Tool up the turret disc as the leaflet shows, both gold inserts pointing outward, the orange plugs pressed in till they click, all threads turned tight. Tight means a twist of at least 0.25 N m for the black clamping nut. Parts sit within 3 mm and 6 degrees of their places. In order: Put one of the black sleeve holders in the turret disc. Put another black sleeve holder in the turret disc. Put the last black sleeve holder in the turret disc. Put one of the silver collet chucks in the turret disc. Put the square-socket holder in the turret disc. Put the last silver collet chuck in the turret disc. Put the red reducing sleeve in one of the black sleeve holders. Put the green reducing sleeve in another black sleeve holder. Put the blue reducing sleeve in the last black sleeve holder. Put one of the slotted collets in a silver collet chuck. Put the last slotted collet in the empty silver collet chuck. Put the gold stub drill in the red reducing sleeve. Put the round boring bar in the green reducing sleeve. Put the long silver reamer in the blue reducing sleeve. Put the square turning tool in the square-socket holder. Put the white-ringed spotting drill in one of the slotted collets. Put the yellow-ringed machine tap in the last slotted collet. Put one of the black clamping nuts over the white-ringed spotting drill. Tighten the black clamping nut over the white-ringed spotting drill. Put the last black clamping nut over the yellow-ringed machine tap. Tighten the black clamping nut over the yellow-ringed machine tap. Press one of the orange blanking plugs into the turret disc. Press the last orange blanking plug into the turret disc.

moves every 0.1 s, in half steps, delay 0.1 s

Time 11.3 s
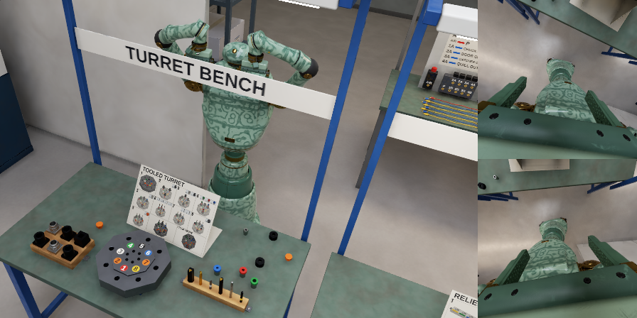C539 R470730687499600497404499526110e423707733 L532730667498600497404499526110e596709681

L500494500
hold
hold
hold
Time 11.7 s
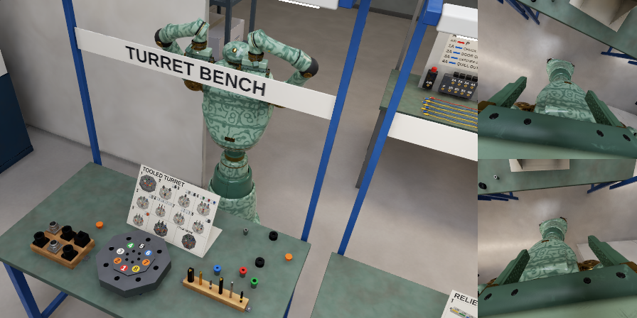C539 R470729687499600497404500526110e423707733 L532729667498600497403499526110e596709681

B499500502
B497498511
B494496528
B490494545
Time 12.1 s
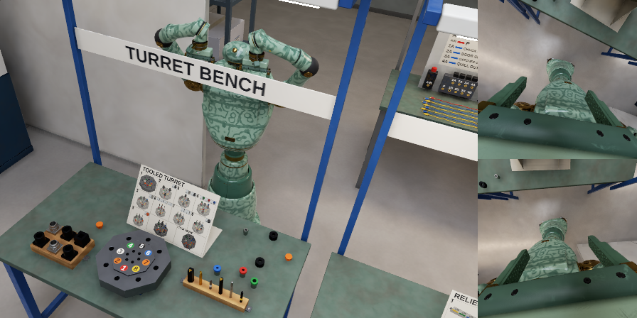C539 R472729686499600497403500523110e424707731 L535729669499600497403499523110e598709685

B487492558
B486491563
B486491562
B488492554
